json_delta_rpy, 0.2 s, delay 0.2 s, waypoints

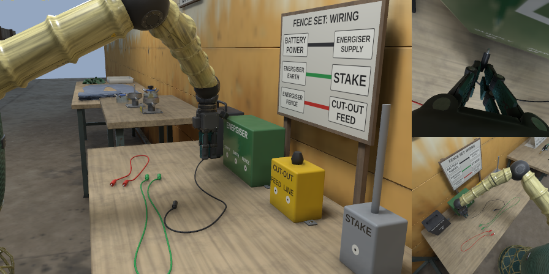R 814 9 882, 1 -1 -100, -8 -100 1, 12. Base. Camera 337 -1139 1235, 37 90 -23, 93 -38 0

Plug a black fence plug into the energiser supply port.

{"arm": {"position": {"x": 2.1, "y": -1.0, "z": -2.3}, "rotation": {"roll": 0.0, "pitch": 0.0, "yaw": -0.5}, "grip": 0.00}, "base": {"forward": 0.7, "left": 0.0, "turn_left": 0.0}}
